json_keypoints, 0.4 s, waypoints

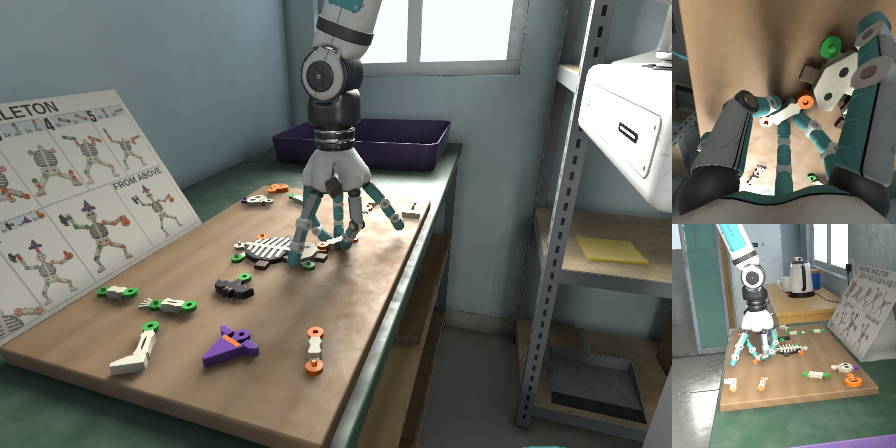R 488 -47 38, 0 0 -100, 82 -58 0, 22, tips 0 -19 147, 101 -33 138, 12 16 147, -11 15 147, -102 -33 138. Base. Camera 270 527 325, 33 -86 -39, -94 -35 -4
{"arm": {"points": [488.0, -47.0, 158.4, 470.9, -35.0, 38.4, 505.4, -59.4, 38.5], "thumb": [0.0, -18.9, 147.1], "index": [101.2, -33.0, 137.9], "middle": [11.6, 15.7, 146.6], "ring": [-11.2, 15.3, 147.2], "little": [-101.8, -32.8, 138.3]}, "base": [0.0, 0.0, 0.000]}

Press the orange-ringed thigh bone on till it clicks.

{"arm": {"points": [488.8, -47.0, 162.4, 468.9, -33.6, 42.5, 507.3, -60.8, 42.3], "thumb": [0.0, -20.8, 147.1], "index": [111.0, -36.2, 130.7], "middle": [13.1, 17.5, 146.6], "ring": [-12.3, 17.0, 147.2], "little": [-110.9, -36.2, 130.5]}, "base": [0.3, 0.2, 0.000]}
